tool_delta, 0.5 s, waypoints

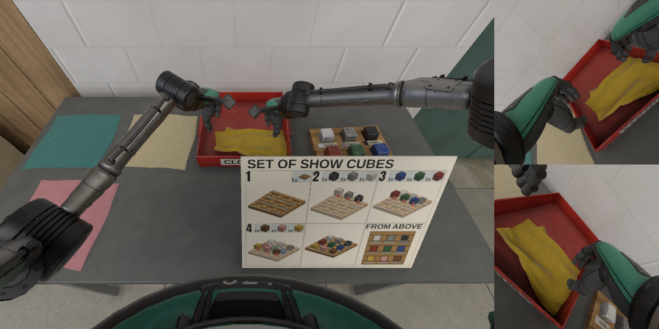R 81 529 516, 2 100 2, -26 -2 97, 34, tips 15 22 125, 21 71 126, 4 71 125, -13 72 122, -28 74 109. L -101 478 497, 0 100 6, -24 6 -97, 41, tips 15 -19 124, 21 -75 125, 4 -75 125, -13 -75 122, -28 -77 109. Base. Head 0 54. Camera 620, 0 82 58, 100 0 0

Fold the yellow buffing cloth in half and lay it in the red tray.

R494530521502500500494t501503499i499498499m500498500r500497500l500497500 L491465541497501501482t501491499i500506499m500506499r500506500l500506500 B500500500 E499500
